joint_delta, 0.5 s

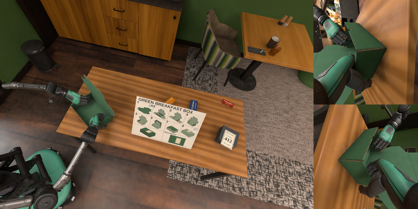R joints 64 29 -39 77 72 -59 -84, 700 -116 57, 64 1 -77, -5 100 -2, 40, tips 15 19 124, 21 75 125, 4 75 125, -12 75 121, -28 77 109. L joints 76 43 -70 88 67 -38 -58, 687 130 39, 70 14 -70, -11 99 8, 30, tips 15 -24 124, 21 -70 125, 4 -70 125, -12 -69 122, -27 -72 109. Torso joints 169. Base. Camera 667 -599 1065, 36 33 -87, 79 -61 9

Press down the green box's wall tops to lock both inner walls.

R503496499493500500497501t500500500i500500500m500500500r500500500l500500500 L475494486491431553489488t501488498i499506499m501504499r500500500l500502500 B500500500
